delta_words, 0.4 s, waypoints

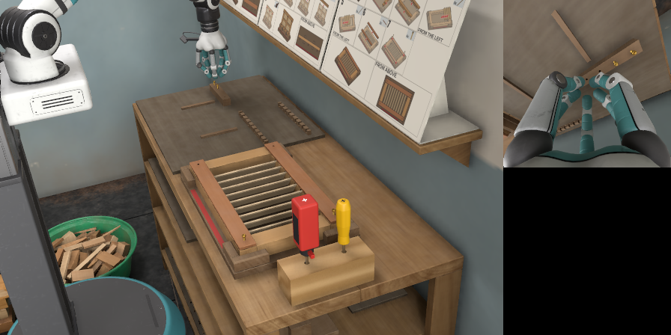R -182 759 1955, 1 100 -2, 94 0 34, 22, tips 0 -19 146, 18 -6 146, 11 15 146, -11 16 146, -18 -6 146. Base. Camera 882, -4 50 86, 100 8 0

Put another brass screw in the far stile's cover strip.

R left 6 down 34 away 65 tipaway 1 open 1t500500500i501500499m500500500r500500500l499500500 B500500500
